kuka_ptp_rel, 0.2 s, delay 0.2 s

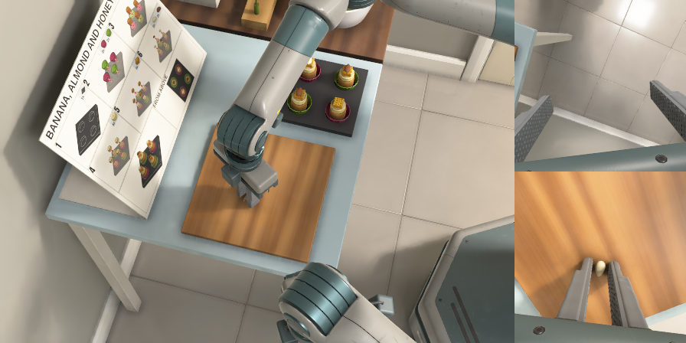R joints 97 39 -111 84 -83 73 -164, 685 -295 26, 0 0 -100, -44 90 0, 21. L joints 107 18 -92 73 104 -98 56, 688 78 260, 0 0 -100, 0 100 0, 128. Torso joints 595. Base. Camera 802 283 1307, -10 -44 -89, -96 27 -2

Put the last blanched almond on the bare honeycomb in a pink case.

R: PTP_REL {A1 1.07, A2 0.51, A3 0.26, A4 0.80, A5 0.47, A6 0.98, A7 0.89}
R: GRIP(9.7)
L: PTP_REL {A1 0.01, A2 0.02, A3 0.00, A4 0.05, A5 0.00, A6 0.01, A7 0.03}
